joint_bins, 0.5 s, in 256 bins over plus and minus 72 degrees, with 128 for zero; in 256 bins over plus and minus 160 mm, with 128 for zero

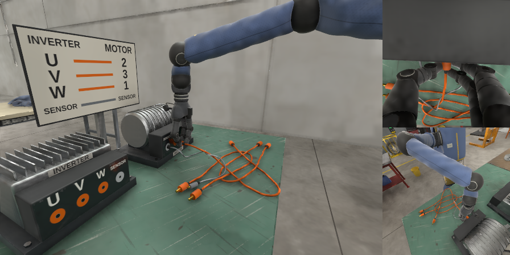R joints 108 25 -123 75 -69 21 -147, 935 -226 81, 1 0 -100, 29 -96 1, 12, tips 0 -19 176, 15 18 178, -15 13 178. Torso joints 617. Base. Camera 360 299 389, 67 -68 -30, -71 -70 1

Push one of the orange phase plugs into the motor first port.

127 126 128 124 128 129 127 0 128 128 128 128 128 128 128 128 128 128 128 128 128
